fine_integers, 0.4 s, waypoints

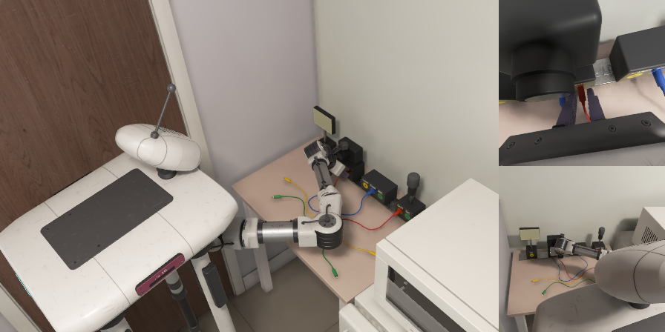R 845 -27 52, 55 -10 -83, -14 -99 2, 20. Base. Camera -215 -918 1378, 43 61 -67, 73 -67 -14
84502,-2720,5201,29376,-1978,9029,2037,0,0,0

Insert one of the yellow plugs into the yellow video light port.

83765,-2044,7201,29677,-734,9001,2143,-28,-31,0
